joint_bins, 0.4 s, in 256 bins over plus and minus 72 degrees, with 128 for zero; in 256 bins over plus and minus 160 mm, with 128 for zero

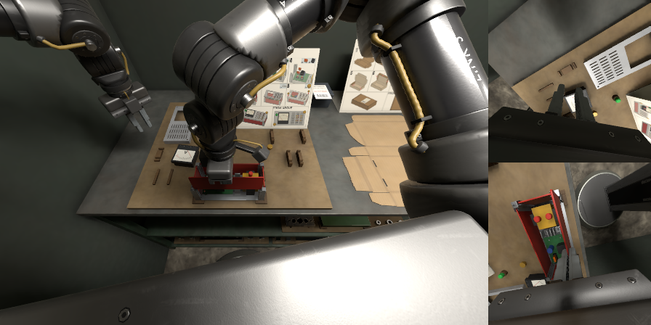R joints 120 0 -100 125 -64 18 -42, 344 -8 158, 0 0 -100, -98 19 0, 2. L joints 120 20 -128 87 -65 30 10, 589 230 166, 0 0 -100, 59 -81 0, 21. Torso joints 719. Base. Head -11 55. Camera 121 -14 544, 56 -11 -82, -19 -98 0

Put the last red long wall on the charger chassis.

123 125 122 128 130 120 128 0 128 128 128 128 128 128 128 48 128 128 128 128 128 128
